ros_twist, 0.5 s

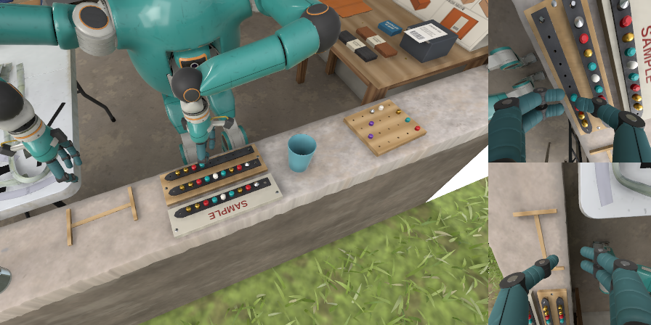R 381 -398 122, -1 1 -100, -100 0 1, 33, tips 0 -25 145, 12 24 146, -12 24 147. L 425 -63 74, 0 0 -100, 92 -40 0, 13, tips 0 16 129, 12 -15 131, -12 -15 131. Base. Camera 901 -101 679, -55 16 -82, 36 93 -5

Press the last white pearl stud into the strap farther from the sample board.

right_twist: {linear: {x: 0.000, y: 0.000, z: 0.000}, angular: {x: 0.00, y: 0.00, z: 0.00}}
right_gripper: {position: 0.033}
right_thumb: {thumb_x: 0.000, thumb_y: 0.000, thumb_z: 0.000}
right_index: {index_x: 0.000, index_y: 0.000, index_z: 0.000}
right_middle: {middle_x: 0.000, middle_y: 0.000, middle_z: 0.000}
left_twist: {linear: {x: -0.012, y: 0.204, z: 0.070}, angular: {x: 0.01, y: 0.00, z: 0.33}}
left_gripper: {position: 0.013}
left_thumb: {thumb_x: 0.000, thumb_y: 0.000, thumb_z: 0.000}
left_index: {index_x: 0.000, index_y: 0.000, index_z: 0.000}
left_middle: {middle_x: 0.000, middle_y: 0.000, middle_z: 0.000}
cmd_vel: {linear: {x: 0.000, y: 0.000}, angular: {z: 0.000}}
